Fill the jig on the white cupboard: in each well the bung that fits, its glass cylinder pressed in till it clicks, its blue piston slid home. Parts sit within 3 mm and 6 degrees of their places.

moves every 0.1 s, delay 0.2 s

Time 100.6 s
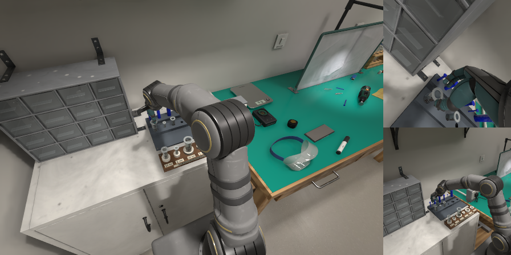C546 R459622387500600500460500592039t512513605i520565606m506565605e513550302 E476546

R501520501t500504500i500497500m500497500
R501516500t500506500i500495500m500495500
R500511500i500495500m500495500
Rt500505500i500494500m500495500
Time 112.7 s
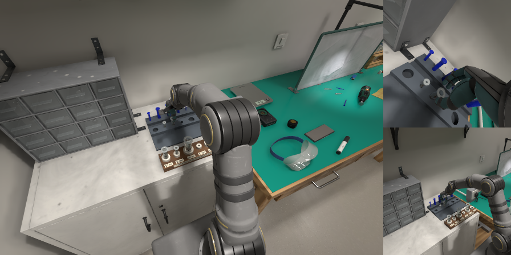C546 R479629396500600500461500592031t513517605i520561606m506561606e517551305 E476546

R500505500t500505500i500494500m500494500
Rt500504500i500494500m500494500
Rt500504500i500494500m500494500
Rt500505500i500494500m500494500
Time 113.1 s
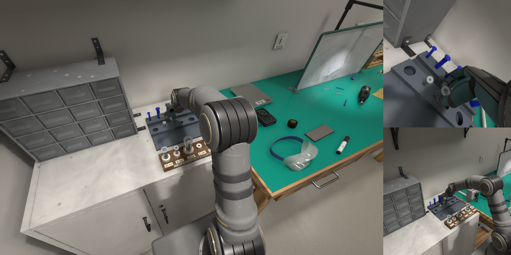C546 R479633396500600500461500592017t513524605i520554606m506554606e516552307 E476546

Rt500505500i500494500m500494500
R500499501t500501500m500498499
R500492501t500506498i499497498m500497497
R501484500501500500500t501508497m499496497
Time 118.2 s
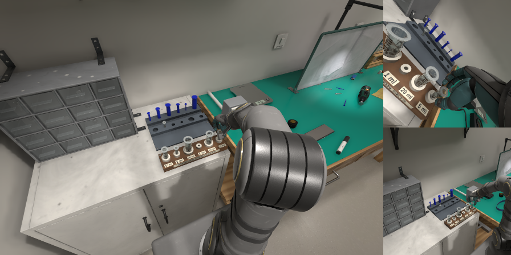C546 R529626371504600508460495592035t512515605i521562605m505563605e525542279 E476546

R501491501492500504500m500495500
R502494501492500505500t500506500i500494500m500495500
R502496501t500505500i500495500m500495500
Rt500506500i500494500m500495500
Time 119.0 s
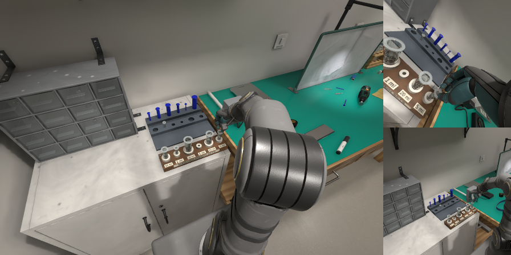C546 R529621371500600500460500592009t513529605i520550606m505552605e525542279 E476546

R500503500t500505500i500495500m500495500
R500504500i500496499m500494499
R500506500t500504499i500497499m500499499
R500509501t500505498i499497499m500499499
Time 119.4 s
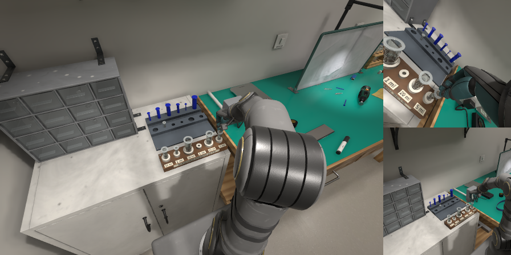C546 R529622371500600500460500592000t513535605i520544606m505546606e525542279 E476546

R500511500t501504499i500499500
R500513500t501504499
R501514499t501504499
R501515500t501505498i499498499m500498500
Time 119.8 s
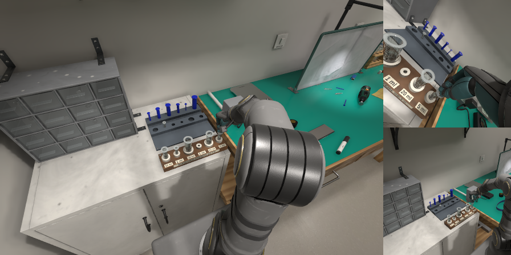C546 R529624371500600500460499592000t512536605i520542605m505545605e526542280 E476546

R500513500i499497499
R499508502m500498499
R499501502t501506499i499495499m500498499
R499494502t501503499i499498499m500499499
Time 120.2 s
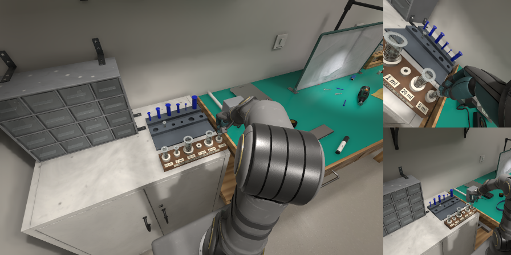C546 R530629374500600501461499592000t512537604i521543606m505545605e526547284 E476546

R499489502t501497500i500503500m500502500
R500488501t501493499i499504499m500504500
Rt501494500
Ri501506500m500503500
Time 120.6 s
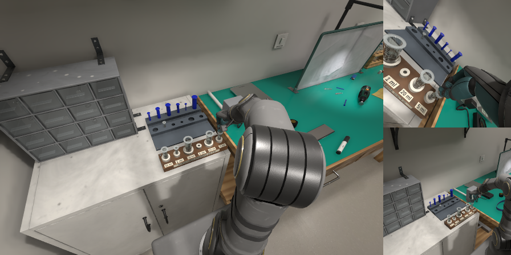C546 R529622371500600500460500592000t512535605i520542605m505546605e526542280 E476546

Ri501506501
hold
hold
R492496505t500495500i500505500m500504501
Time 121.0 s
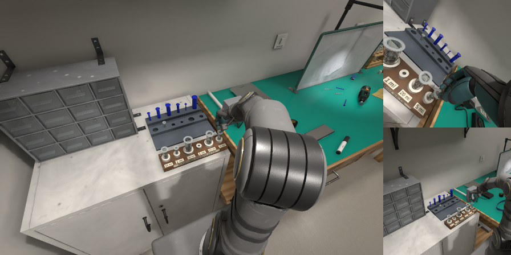C546 R529621371500600500460500592006t513530605i520548605m505549605e525542279 E476546

R482491510t500489500i500510500m500510501
R465488519t500489500i500511500m500510500
R451487527
R440489532
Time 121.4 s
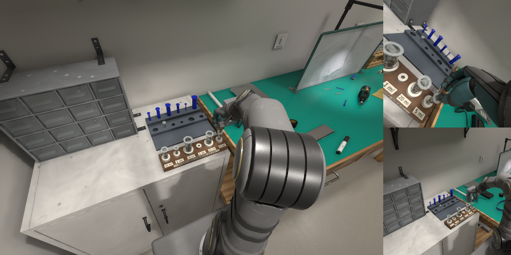C546 R527620372500600500460500592015t513526605i520553605m506553606e525542279 E476546

R436492535
R434494536m500501500
R434496536
R434498535
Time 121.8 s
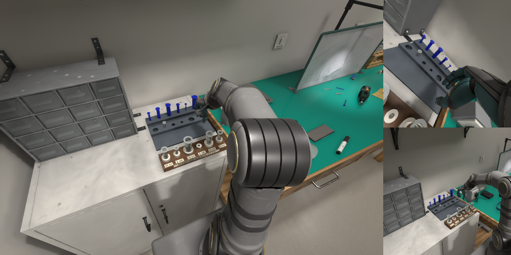C546 R510616381500600500460500592029t513519605i520561605m506560605e524543285 E476546

R434500535
R434502535
R435504535e476525542
R439507533
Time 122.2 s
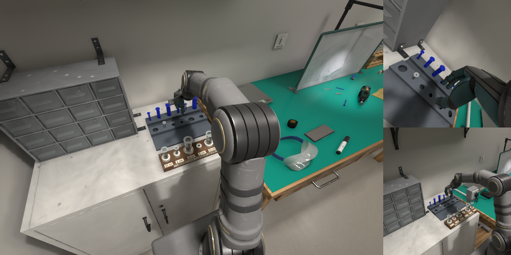C546 R488615393500600500460500592030t513518605i520561605m506561605e521547298 E476546

R445510530
R458512523
R472513515
R487509508
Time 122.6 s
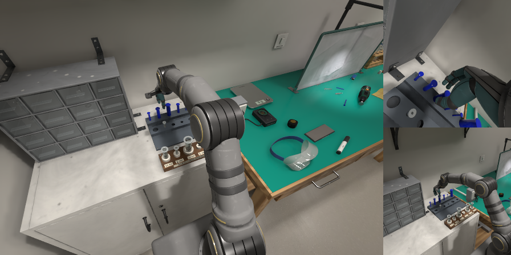C546 R466618405500600500460500592030t513518605i520561605m506561605e512555311 E476546

hold
hold
hold
hold
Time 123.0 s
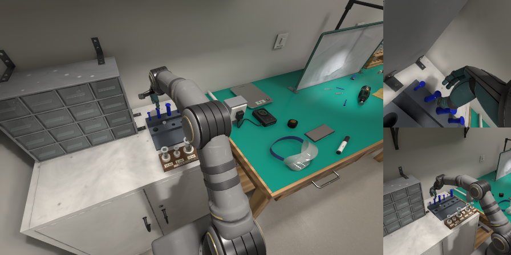C546 R460621408500600500460500592030t513518605i520561605m506561605e508560316 E476546

hold
hold
R501500500
hold
hold
R501499500
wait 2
R501506500
R502513500
R502518500
R501519500t500504500i500497500m500497500
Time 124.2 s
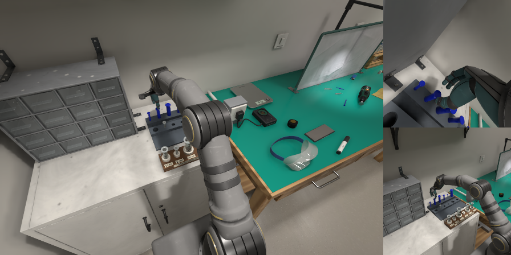C546 R461621408500600500460500592030t513518605i520561605m506561605e508560315 E476546

R500515500t500506500i500494500m500495500
R500510500t500506500m500495500
R501505500t500505500i500494500m500495500
Rt500505500i500494500m500495500
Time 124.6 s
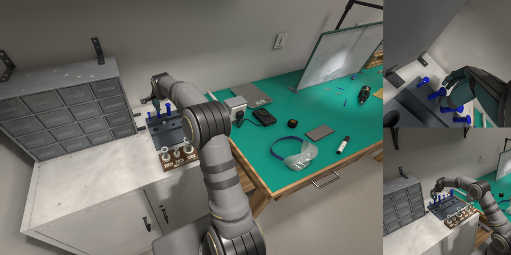C546 R461627408500600500460500592024t513521605i520558606m506558605e508561316 E476546

Rt500505500i500494500m500495500
Rt500505500i500494500m500495500
Rt500502500i500493500m500495500
R500498500t500504499i499497499m500499499
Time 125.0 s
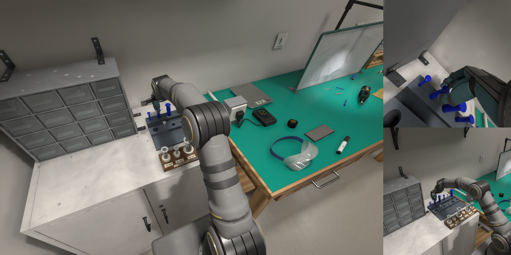C546 R461628408500600500460500592013t513527605i520552606m506553605e508561317 E476546

R500493500t501509497i498497498m500498498
R500485500t501512496i498497498m500498498
R501471500501500500500t501510497i499496498m500497499
R501460497t501508497i499495498m499496498
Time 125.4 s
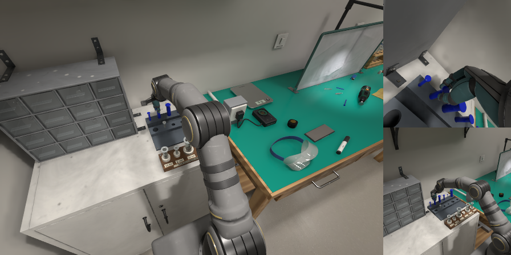C546 R461628408500600500460500592010t513527605i521548606m506550605e508561316 E476546

R504456485
R507459471
R511466456501500500500
R514473446
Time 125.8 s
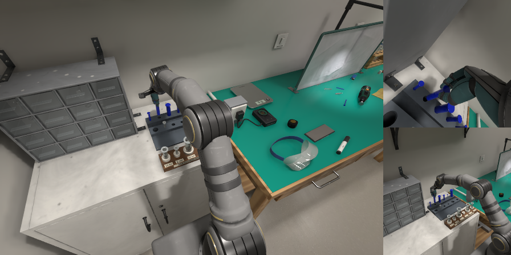C546 R461617407500600501460499592008t513529604i520549605m505551605e509558313 E476546

R515479440
R516483437500500500500
R516487436500500500500
R516490435
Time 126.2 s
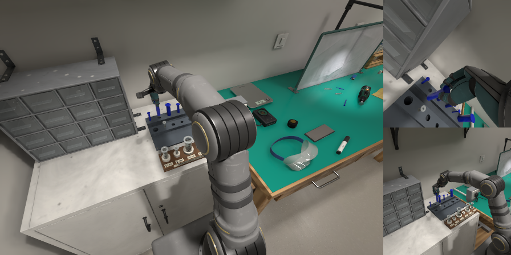C546 R465607391500600503460497592008t513529604i520549605m505550605e514548298 E476546

R516493435500500500500
R516495435
R515499439500500500500
R514503446
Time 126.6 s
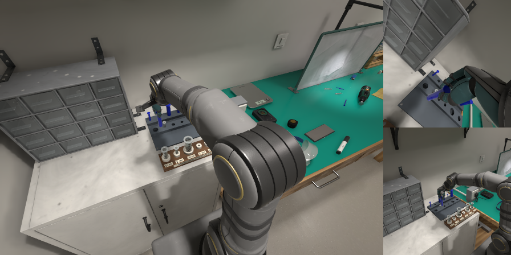C546 R470603370499600504461496592008t513529604i520549605m505550605e521542278 E476546

R511508461
R507510475500500500500
R503508488
hold
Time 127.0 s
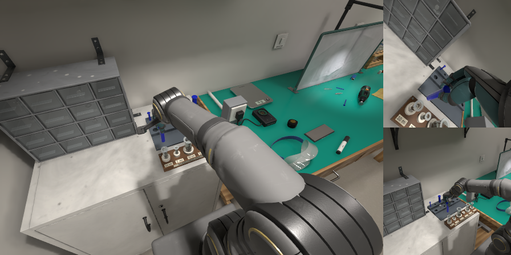C546 R475603351499600505461495592008t513529604i520549605m505550605e528543260 E476546

hold
hold
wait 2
Rt500507498m500497499
R499500502
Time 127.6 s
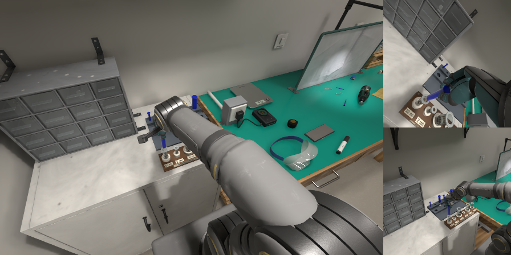C546 R476605348499600505461495592008t513529604i520549605m505550605e529544257 E476546

hold
hold
hold
R501499501
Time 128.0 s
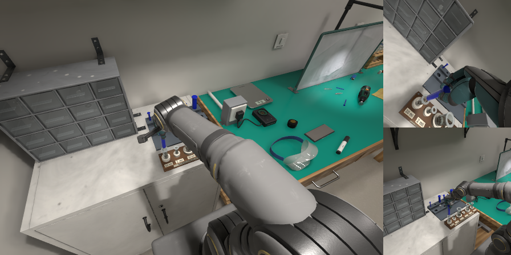C546 R475605348499600505461495592008t512529604i520549605m505551605e529544258 E476546

hold
R501500500
R500503500500500499500
R499506499501500498500
R499509499
R500510499
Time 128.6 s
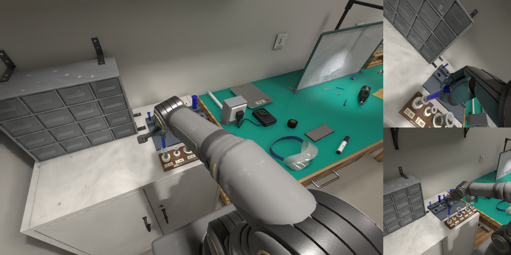C546 R475606348499600505461495592008t512529604i520549605m505551605e529544258 E476546

R500511500
R501511501
hold
R501505501
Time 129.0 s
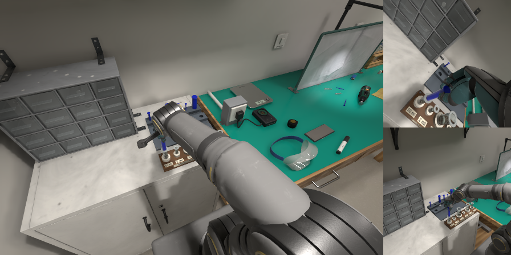C546 R475608348501600506461495592008t512529604i520549605m505551605e528544258 E476546

hold
hold
hold
R500508501t501509498i499495499m500496499
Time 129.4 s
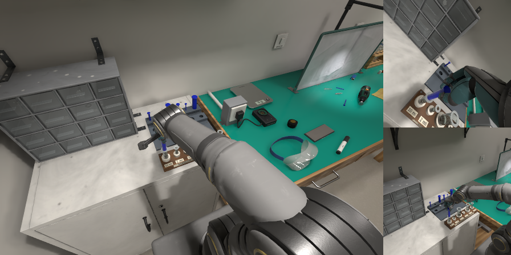C546 R475610348501600506461495592008t512529604i520549605m505551605e528544258 E476546

R500515501499499499500t502512496i499493498m500494498
R500523501t502513496
R500527501498500499500
R500527501498500500500i498493497
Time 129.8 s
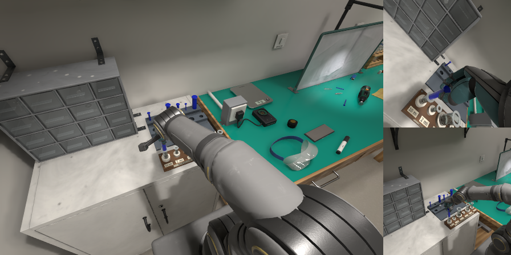C546 R475612348501600506460495592007t512530604i520548605m505550605e527543259 E476546

R500524501t501509497i499495498m500495498
R501517501t500503499i500498499m500498499
R501510501t500499500i500501500m500501500
Rt500499500i500502500
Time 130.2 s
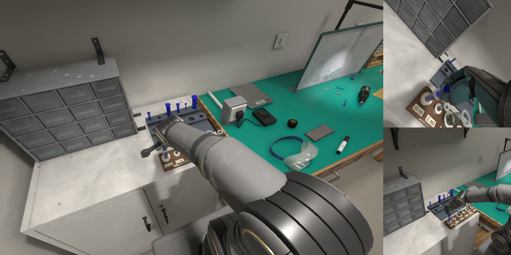C546 R475620348501600504460497592007t512530604i520548605m505550605e526543262 E476546

Rt500499500i500502500m500502500
Rt500498500i500503500m500503500
R500501501t500494500i500508500m500506500
Rt501490500i500511500m500510500
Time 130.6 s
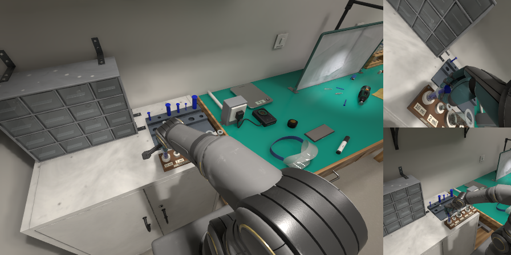C546 R475622348501600504460497592011t512528604i521550605m505552605e525543263 E476546

Rt501492500m500506500
hold
Ri499501500
R500496501
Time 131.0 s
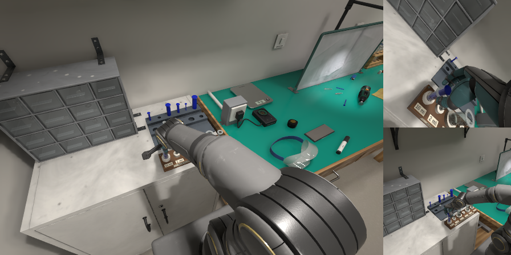C546 R475622348501600504460497592029t512519604i521561605m505561605e525543263 E476546

R500490502
R500483502
R500478502
R499480505498500500500
R497487511497500501500
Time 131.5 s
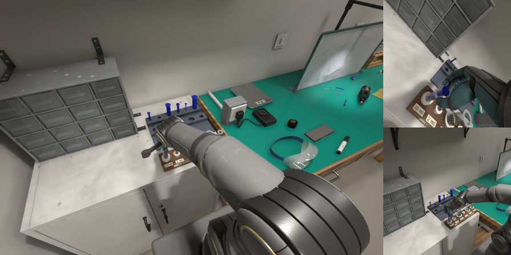C546 R475620348501600504460497592030t512518604i520561605m505561605e526543262 E476546

R495495515496500501500
R495500516
R496503512
R498505507
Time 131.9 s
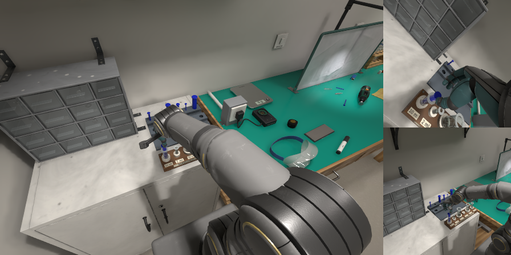C546 R474615350501600502460499592030t512518604i520561605m505561605e526542264 E476546

R500508504
R501510502
R501512501
R501513500
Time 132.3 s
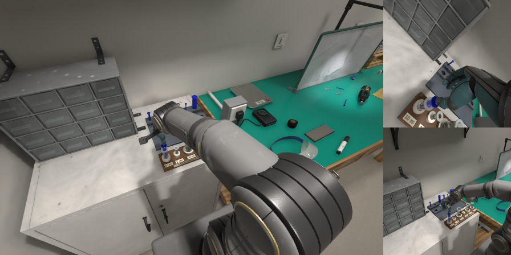C546 R473616353500600500460500592030t512518604i520561605m505561605e524542268 E476546

R500512500
R500509500t500499500
R500504500
R500501501
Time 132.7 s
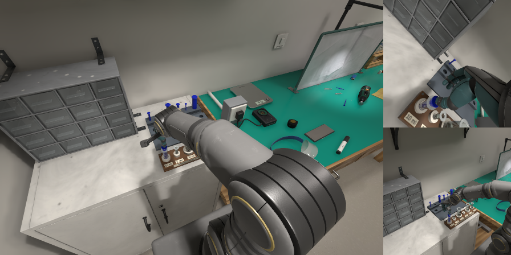C546 R473620353500600500460500592030t513518604i520561605m505561605e524542269 E476546

R500496501
R500490501
R501487501t500499501
hold
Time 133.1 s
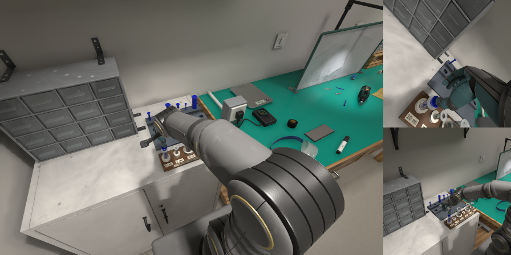C546 R473620353500600500460500592030t512518604i520561605m505561605e524542269 E476546

hold
hold
hold
R504499510t500498499i500503500m500504500
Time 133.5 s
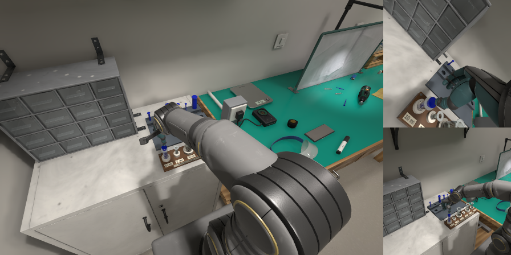C546 R473616353500600500460500592031t512517605i520561605m505561605e524542268 E476546

R509498522t500497499
R516497540
R522495554
R527495564
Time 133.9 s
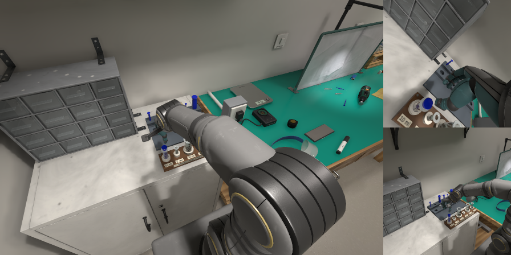C546 R475616357500600500460500592036t512515604i520564605m505564605e524542270 E476546

R529495568
R529495570
R530496570
R529497570
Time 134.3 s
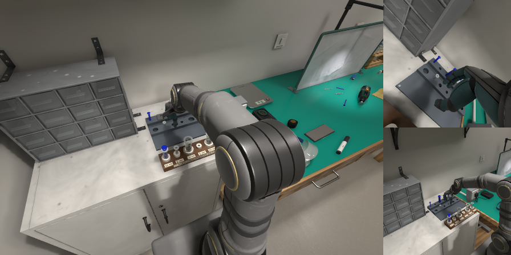C546 R483614377500600499460501592038t512514604i520564605m505565605e521543282 E476546

R530498570
R529499570
R529500569
R527504566
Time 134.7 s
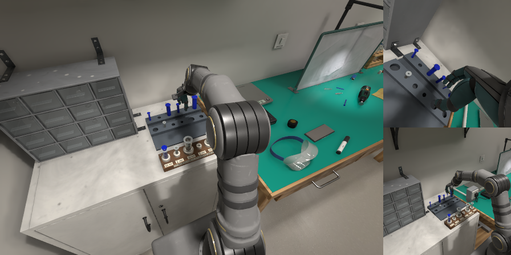C546 R491613397501600499460501592038t512514604i520564605m505565605e518548300 E476546

R525507560
R518510545
R512512529
R506508514
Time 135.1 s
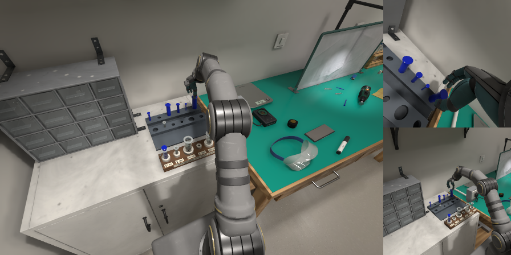C546 R500614419501600499460501592038t512514604i520564605m505565605e520561319 E476546

hold
hold
R500500501
hold
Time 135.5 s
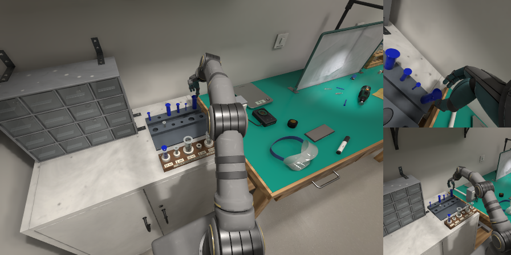C546 R504618427500600500460500592038t512514604i520564605m505565605e521569326 E476546

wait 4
R500499499
hold
hold
hold
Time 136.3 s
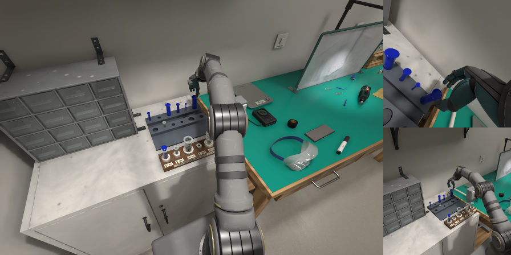C546 R504618427500600500460500592038t512514604i520564605m505565605e521569326 E476546

R500506499
R500513498
R500518498
R500519499t500503500i500498500m500498500
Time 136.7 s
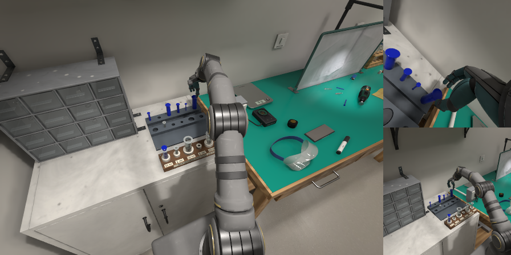C546 R503618426500600500460500592038t512514604i520564605m505565605e521568325 E476546

R501515500t500505500i500495500m500496500
R501510500m500496500
R501505500t500504500i500496500m500496500
R500502500t500503500i500496500m500496500
